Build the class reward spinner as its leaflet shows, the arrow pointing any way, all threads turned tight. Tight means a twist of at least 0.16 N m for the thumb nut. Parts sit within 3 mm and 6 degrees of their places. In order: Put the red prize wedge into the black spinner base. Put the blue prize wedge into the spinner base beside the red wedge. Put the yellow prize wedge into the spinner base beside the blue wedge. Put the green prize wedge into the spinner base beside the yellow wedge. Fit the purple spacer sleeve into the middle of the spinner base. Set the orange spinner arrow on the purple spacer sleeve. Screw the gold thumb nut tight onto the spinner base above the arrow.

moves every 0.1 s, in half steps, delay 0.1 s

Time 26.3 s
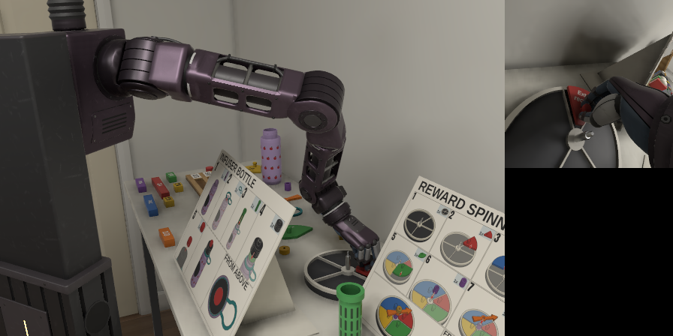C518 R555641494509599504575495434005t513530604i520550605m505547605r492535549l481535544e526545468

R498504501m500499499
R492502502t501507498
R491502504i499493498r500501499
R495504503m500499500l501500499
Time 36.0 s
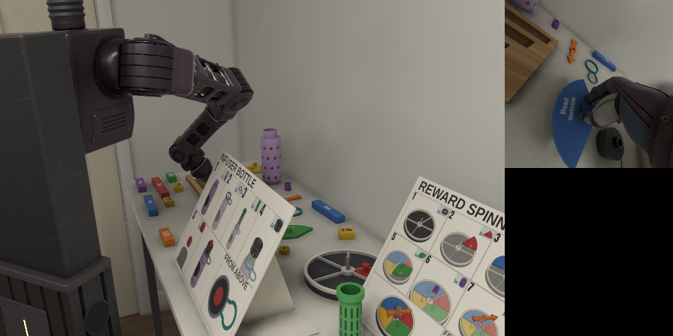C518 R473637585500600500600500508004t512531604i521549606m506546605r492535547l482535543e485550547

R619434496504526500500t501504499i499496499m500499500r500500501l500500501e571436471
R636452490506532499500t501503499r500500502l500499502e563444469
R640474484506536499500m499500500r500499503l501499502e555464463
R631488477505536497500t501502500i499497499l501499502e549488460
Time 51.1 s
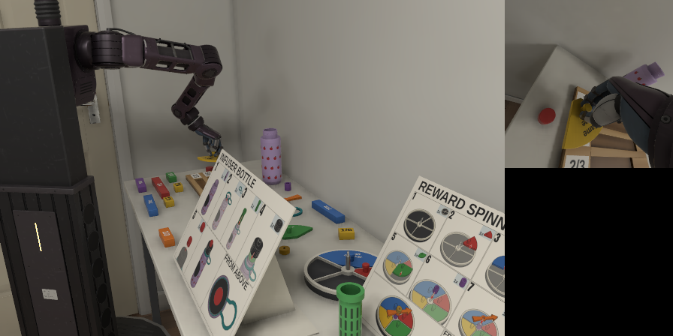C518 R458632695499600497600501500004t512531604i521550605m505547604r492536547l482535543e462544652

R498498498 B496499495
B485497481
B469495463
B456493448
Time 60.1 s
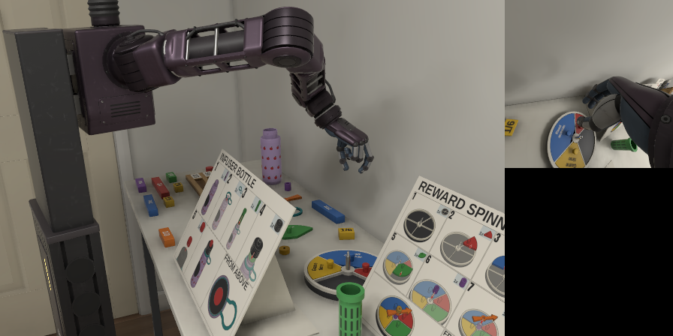C518 R554591523502600503591499458024t513521605i520558605m505558605r492534555l482533550e514516474

R515474552498438499500e495514482
R507490552497436501500e497536482
R501498548500438500500e498534485
R493500545500436500500
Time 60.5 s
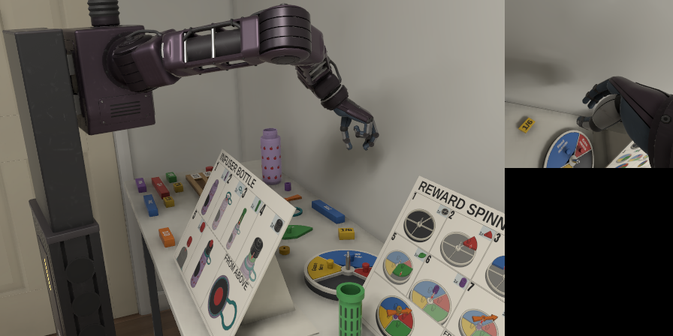C518 R558584534501600503600499499024t513521605i520558605m505558605r492534555l482533550e513517472

R485500543500438500500
R479500541498438499500
R473500540500438500500
R467500538500436500500
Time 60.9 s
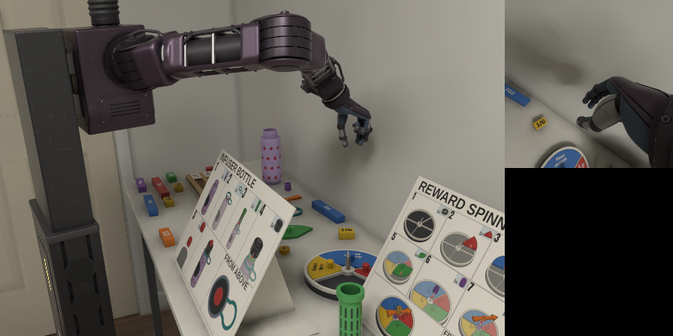C518 R556584542499600503592500540024t513521605i520558605m505558605r492534555l482533550e513519471

R459498536500436500500
R451498533498438499500
R443500530500438500500
R437500529500438500500
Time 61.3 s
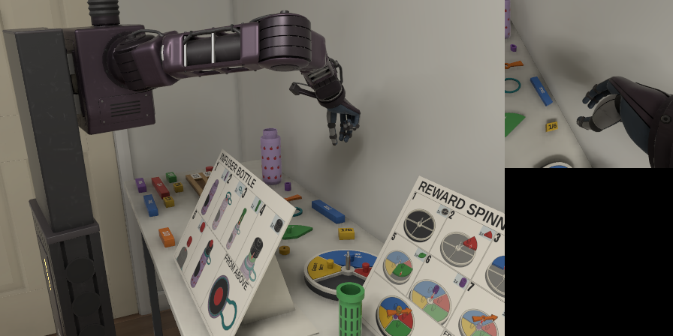C518 R548584549498600502567500575024t513521605i520558605m505558605r492534555l482533550e513519471

R432500526500438500500
R423500525498436499500
R418500522498436499500
R410500519500436500500
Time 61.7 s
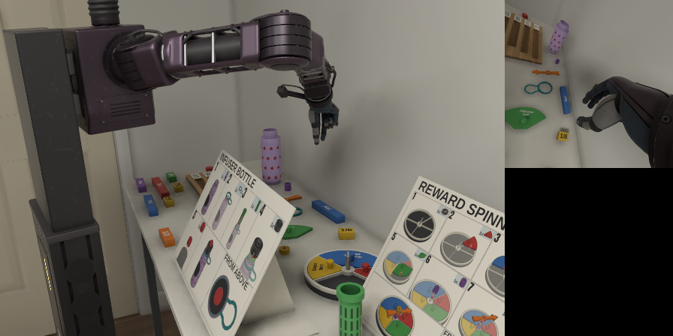C518 R536584554498600501530500595024t513521605i520558605m505558605r492534555l482533550e513519471

R417500516500438500500
R431500511500438500500
R452500508500436500500
R476502504500436500500
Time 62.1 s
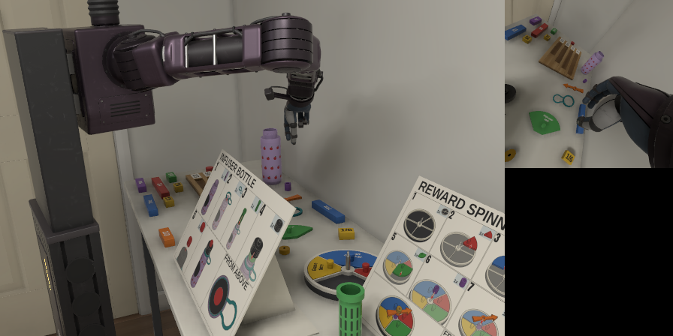C518 R520584557499600500488500599024t513521605i520558605m505558605r492534555l482533550e514520472

R492518502500436500500
R499542502500436500500
R499572502500438500500
R497594501499438497500e517554556
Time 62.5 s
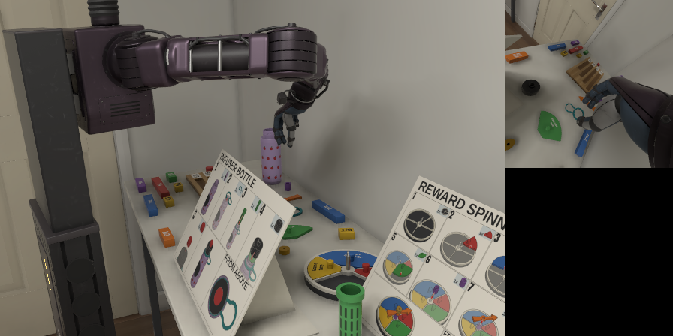C518 R517588557499600499448500585024t513521605i520558605m505558605r492534555l482533550e516526478

R497608501499436497500e514560563
R497612501501436498500e512560571
R499616502501436498500e505566574
R500612500501438498500e499562577
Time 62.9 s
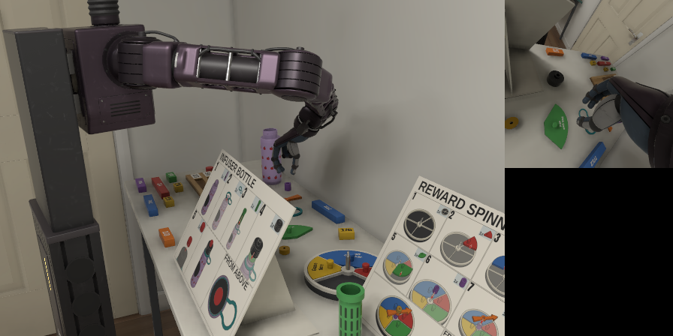C518 R517608557499600499417500556024t513521605i520558605m505558605r492534555l482533550e519537490

R498610499501442498500e494562581
R497606501501448498500e486562579
R497592501499460497500
R497564501499476497500
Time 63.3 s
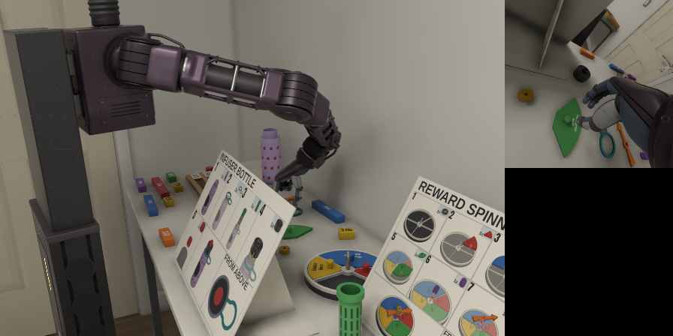C518 R517630557499600500402499520024t513521605i520558605m505558605r492534555l482533550e518550506

R498538499
hold
R500504500
R499498502500500500500
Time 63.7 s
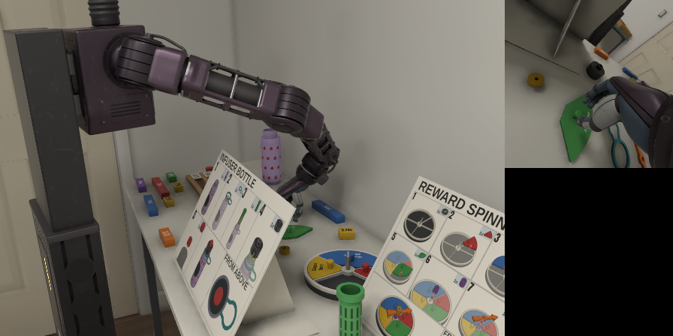C518 R517639557500600499400500509024t513521605i520558605m505558605r492534555l482533550e515557512

hold
R497498501
hold
hold
hold
